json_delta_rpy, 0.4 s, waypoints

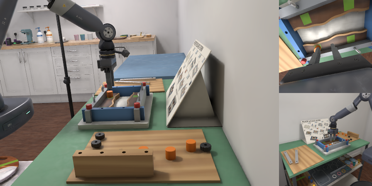R 479 252 109, 0 0 -100, 2 -100 0, 37. Base. Camera 736 -790 379, -12 95 -28, 99 11 -7

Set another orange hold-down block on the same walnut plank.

{"arm": {"position": {"x": 57.3, "y": -136.9, "z": -3.1}, "rotation": {"roll": -0.2, "pitch": 0.1, "yaw": 0.0}}, "base": {"forward": 0.0, "left": 0.2, "turn_left": 0.0}}
